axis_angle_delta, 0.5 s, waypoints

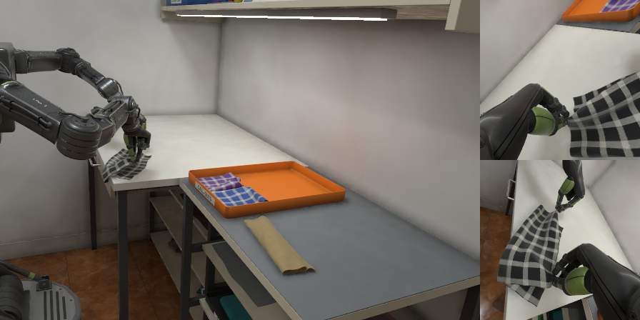R 450 -86 867, 1 -2 -100, 55 83 -1, 0, tips 14 40 125, 23 57 125, 4 52 127, -10 43 56, -22 42 51. L 502 149 867, -1 0 -100, -98 18 1, 0, tips 15 -41 125, 25 -51 126, 6 -47 123, -10 -43 56, -22 -42 51. Base. Camera 190 -1460 1318, 42 86 -30, 91 -41 7

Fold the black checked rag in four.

right position: -0.4 0.2 0.8; rotation: 0.04 0.65 -0.76 0.2; thumb: 0.3 2.3 -1.0; index: -0.1 -1.1 -0.4; middle: 0.1 -1.2 -0.7; ring: 0.0 0.0 0.0; little: 0.1 -0.1 0.1
left position: -0.6 0.1 0.8; rotation: 0.22 -0.28 0.93 0.1; gripper: 0.0; thumb: 0.2 -2.2 -0.9; index: -0.4 1.2 -0.5; middle: -0.1 0.6 -0.3; ring: 0.0 0.0 0.0; little: 0.0 0.0 0.0
base: 0.1 0.0 0.0
